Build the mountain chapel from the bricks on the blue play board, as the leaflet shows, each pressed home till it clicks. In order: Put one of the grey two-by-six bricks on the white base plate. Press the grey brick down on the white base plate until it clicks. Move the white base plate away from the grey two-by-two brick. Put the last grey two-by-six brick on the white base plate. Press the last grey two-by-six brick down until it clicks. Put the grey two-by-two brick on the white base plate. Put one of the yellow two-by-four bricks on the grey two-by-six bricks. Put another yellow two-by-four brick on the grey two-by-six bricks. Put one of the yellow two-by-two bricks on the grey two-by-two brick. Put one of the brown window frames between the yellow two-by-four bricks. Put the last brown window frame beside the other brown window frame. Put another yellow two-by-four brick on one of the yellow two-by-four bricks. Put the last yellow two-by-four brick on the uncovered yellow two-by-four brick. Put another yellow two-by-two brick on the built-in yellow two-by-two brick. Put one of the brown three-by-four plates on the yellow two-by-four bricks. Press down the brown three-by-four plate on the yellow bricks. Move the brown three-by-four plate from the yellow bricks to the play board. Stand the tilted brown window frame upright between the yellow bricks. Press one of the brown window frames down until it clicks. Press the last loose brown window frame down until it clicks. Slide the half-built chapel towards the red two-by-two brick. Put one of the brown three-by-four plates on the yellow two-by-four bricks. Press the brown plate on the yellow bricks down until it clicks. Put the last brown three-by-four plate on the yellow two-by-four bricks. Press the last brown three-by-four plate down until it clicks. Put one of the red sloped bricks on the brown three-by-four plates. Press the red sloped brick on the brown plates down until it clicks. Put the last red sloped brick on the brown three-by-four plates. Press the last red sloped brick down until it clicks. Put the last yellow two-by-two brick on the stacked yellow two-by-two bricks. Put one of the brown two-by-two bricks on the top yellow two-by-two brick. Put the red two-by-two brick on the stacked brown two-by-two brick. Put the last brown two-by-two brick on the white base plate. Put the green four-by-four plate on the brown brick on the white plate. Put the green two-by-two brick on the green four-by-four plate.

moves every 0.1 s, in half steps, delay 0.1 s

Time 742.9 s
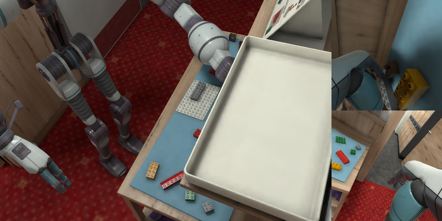C552 R381708363500600500578500438119t521486652i530630654m506630655e248659400 L574761486528571565408500540060t522498654i522389655m509446583e484707563

L500466500483500505500m500499497
L495458498475502508500
L491462493470502511500
L485468489466500512500m500499499
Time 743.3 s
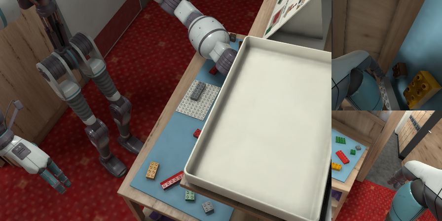C552 R381708363500600500578500438119t521486652i530630654m506630655e248659400 L574756485526578556408502540060t522498654i522389655m509445580e484706568

L481472482466500512500
L476478473466502512500e489504526
L472484470467502514500e488506523
L470490469465500515500e484512518
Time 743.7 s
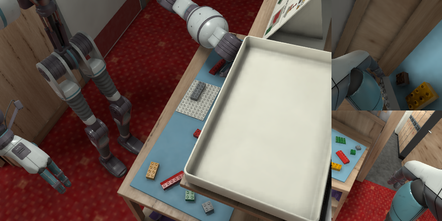C552 R381708363500600500578500438119t521486652i530630654m506630655e248659400 L569750480519592535409504541061t522498654i522389655m509444579e482707574

L468496466465500515500
L467496464467500514500
L469498463467502514500
L470502465465502515500
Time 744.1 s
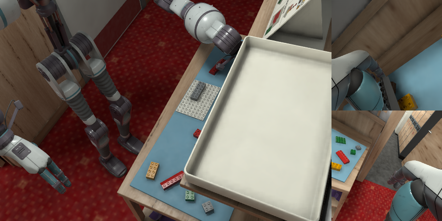C552 R381708363500600500578500438119t521486652i530630654m506630655e248659400 L562749472509599510408505540061t522498654i522389655m509444579e478710577

L471504467466500517500
L473504466468500516500
L474506465468502516500
L474508465466502517500
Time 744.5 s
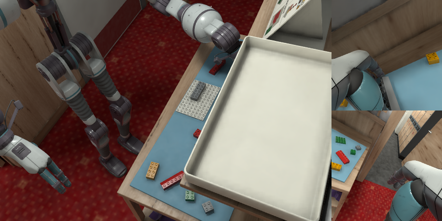C552 R381708363500600500578500438119t521486652i530630654m506630655e248659400 L556749463498599486408504540061t522498654i522389655m509444579e472714579

L475510467466500517500
L479512470468500516500
L479514472468502516500
L483516475466502517500
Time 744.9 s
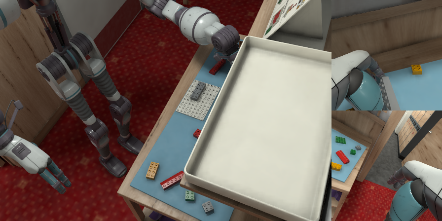C552 R381708363500600500578500438119t521486652i530630654m506630655e248659400 L549751454485590460408502540061t522498654i522389655m509444579e465719579

L486520482466500517500
L491522489468500516500
L495524493470500517500
L497516497481500510500e495500509
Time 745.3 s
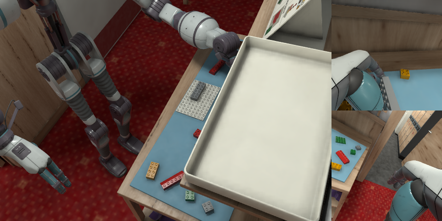C552 R381708363500600500578500438119t521486652i530630654m506630655e248659400 L546754449475578442408501540061t522498654i522389655m509444579e461721579

L500506500491500504500
hold
L498502501
hold
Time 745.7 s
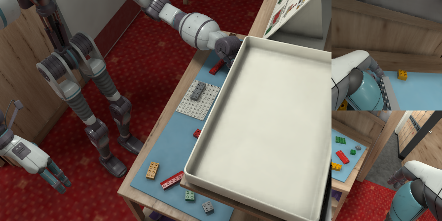C552 R381708363500600500578500438119t521486652i530630654m506630655e248659400 L546756449472571435408500540061t522498654i522389655m509444579e461721580

hold
L502510499502500499500
L502518499504500500500
L502514499
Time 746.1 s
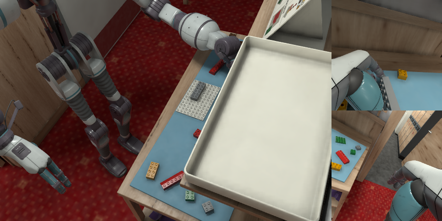C552 R381708363500600500578500438119t521486652i530630654m506630655e248659400 L546757449472571436409500540061t522498654i522389655m509444579e461721580

hold
L500500500502500499500t500465498
hold
hold
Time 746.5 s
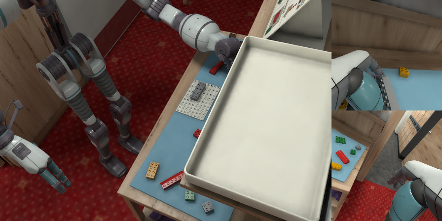C552 R381708363500600500578500438119t521486652i530630654m506630655e248659400 L546759449472572437409499540061t522498654i522389655m509444579e461721580

L500502500
L500506500
L500510500
L500510500
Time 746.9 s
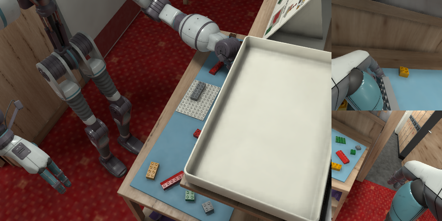C552 R381708363500600500578500438119t521486652i530630654m506630655e248659400 L546759449472572437408499540061t521498654i522389655m509444579e461721579

L500500500
hold
hold
hold
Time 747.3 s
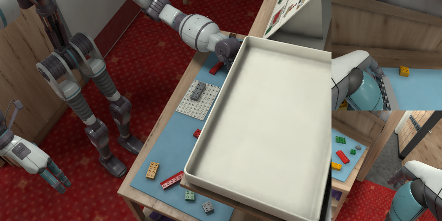C552 R381708363500600500578500438119t521486652i530630654m506630655e248659400 L546759449472572437409499540061t521498654i522389655m509444579e461721579

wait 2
L499498498t501475500i502525499
L499496498t500493501i500507501
L500496500t500501500i500499500
L500494500
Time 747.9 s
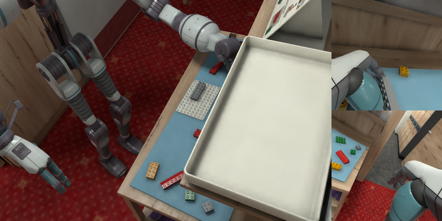C552 R381708363500600500578500438119t521486652i530630654m506630655e248659400 L546759449472572437409499540062t521498654i522388655m509444579e461721579

L500494500
L500490500t500501500i500500501
L501476502t500503500i500497500
L501462502t500508500i500491500m500501505
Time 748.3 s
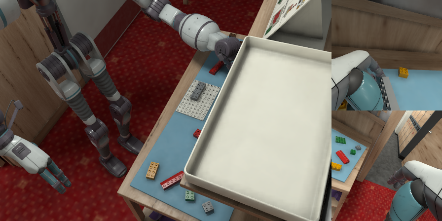C552 R381708363500600500578500438119t521486652i530630654m506630655e248659400 L546757449472572437408499540066t521501653i521386655m509444579e461721580

L500458500m500500507
L500466500t501503500m500500507
L500480500m500500507
Lm500501506
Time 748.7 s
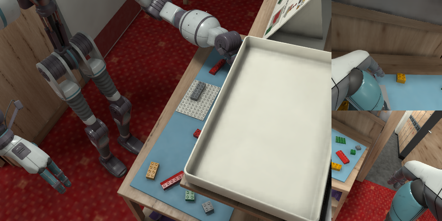C552 R381708363500600500578500438119t521486652i530630654m506630655e248659400 L546750449472572437408500540077t521508653i521377655m509445586e462720581

Lm500501505
L500500500
L499498498502502499500
L497494497513502495500m500500501
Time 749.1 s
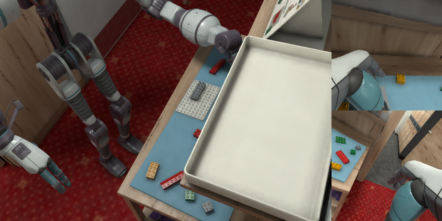C552 R381708363500600500578500438119t521486652i530630654m506630655e248659400 L546749449472573437409499540075t521507654i521377655m509446592e463720581

L495492493528500488500
L493492490534500483500
L493494488534500483500
L493496488535500485500
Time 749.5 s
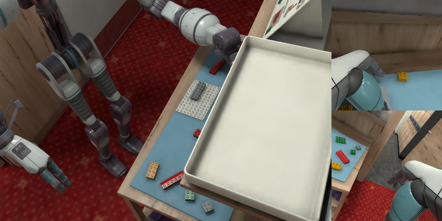C552 R381708363500600500578500438119t521486652i530630654m506630655e248659400 L545748448479585453409500541075t522507654i521377655m509446593e466718577

L493496488535500485500
L490496487535500485500
L490500487537500484500
L489500485536502483500
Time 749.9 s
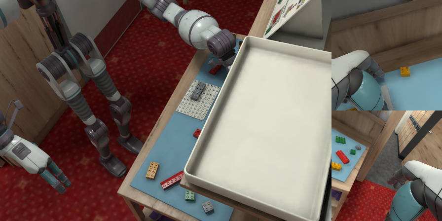C552 R381708363500600500578500438119t521486652i530630654m506630655e248659400 L544748447487595473408499540075t522507654i521377655m509446593e470717571

L489500485534502483500
L489500485535500485500
L490500487535500485500
L489502485535500485500
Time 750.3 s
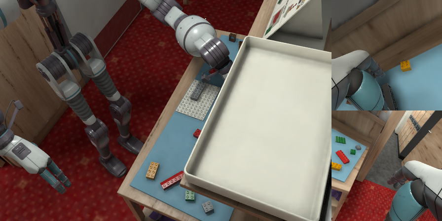C552 R381708363500600500578500438119t521486652i530630654m506630655e248659400 L542748445500600501408500540075t522507654i521377655m509446593e475714559

L489504485535500485500
L489500485537502484500
L490502487537502484500
L490502487535500485500
